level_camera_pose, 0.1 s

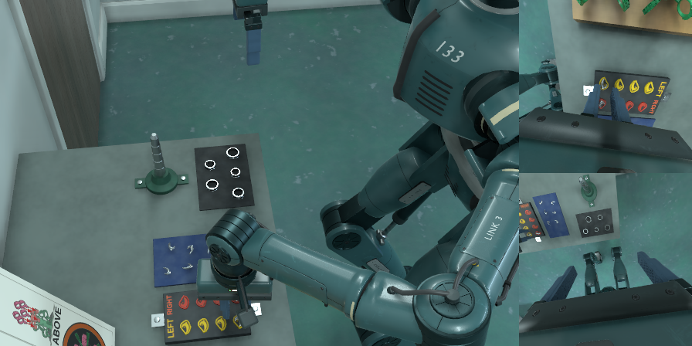R -15 665 858, 0 100 0, -20 0 98, 110. L -28 942 501, -1 100 0, -100 -1 0, 19. Base. Camera 978, 1 77 64, 100 -1 0
R496666465500600500480500598110 L493736375499600500400499500019 B500500500

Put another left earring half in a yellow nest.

L488735380499600500405499530019
